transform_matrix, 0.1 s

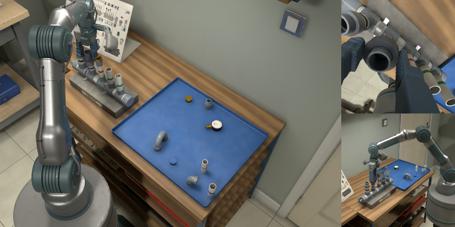R 511 380 207, 0 0 -100, 38 -92 0, 55. Base. Camera -138 -607 1209, 48 40 -78, 65 -76 1
matrix: 0.925 0.380 0.004 0.511 0.380 -0.925 0.000 0.380 0.003 0.002 -1.000 0.207; gripper: 0.055
base: 0.000 0.000 0.000

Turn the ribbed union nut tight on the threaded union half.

matrix: 0.985 0.171 0.003 0.504 0.171 -0.985 -0.002 0.378 0.002 0.003 -1.000 0.206; gripper: 0.054
